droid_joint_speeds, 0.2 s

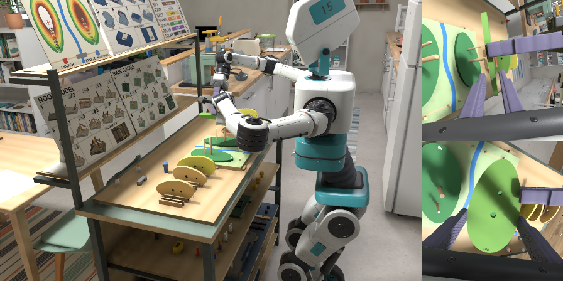R joints 100 32 -81 89 113 -78 -125, 490 -17 1058, 2 50 -86, -9 86 50, 96. L joints 100 60 -92 121 -59 36 -125, 432 28 1069, 20 -85 -49, -2 -51 86, 26. Torso joints 326. Base. Camera 8 1482 1574, 30 -88 -38, -95 -31 -4

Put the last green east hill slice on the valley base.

[0.09, -0.01, -0.12, 0.02, 0.00, -0.02, 0.64, 0.33, 0.29, 0.14, -0.03, -0.21, 0.35, 0.60, -0.28, 0.80, 0.002, 0.000, 0.000, 0.00]
